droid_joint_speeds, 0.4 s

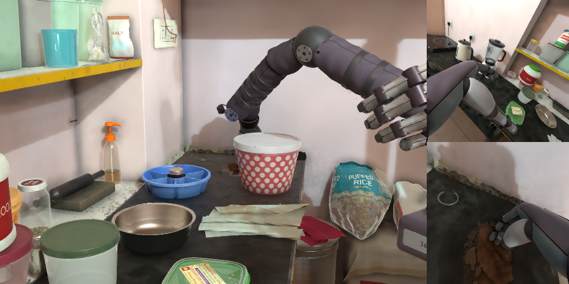R joints 52 39 -38 77 -8 33 82, 119 -881 13, 24 -4 -97, -81 -56 -17, 0, tips 16 60 132, 21 38 137, 5 36 135, -12 40 135, -28 45 121. L joints -76 -1 -60 111 36 20 5, 564 48 365, 13 -83 -54, -99 -12 -4, 114, tips 15 24 137, 21 -109 141, 4 -109 141, -13 -110 136, -28 -111 118. Torso joints 464. Camera 995 347 439, -52 -82 -23, -85 53 0

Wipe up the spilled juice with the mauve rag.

[-0.15, -0.03, -0.09, 0.12, -0.02, -0.04, 0.08, 1.00, 0.000, 0.000, 0.000, 0.000, 0.000, 0.000, 0.000, 0.000, 0.000, 0.000, 0.000, 0.000, 0.000, 0.000, 0.000, 0.00, 0.00, 0.00, 0.00, 0.00, 0.00, 0.00, 0.00, 0.000, 0.000, 0.000, 0.000, 0.000, 0.000, 0.000, 0.000, 0.000, 0.000, 0.000, 0.000, 0.000, 0.000, 0.000, 0.000]
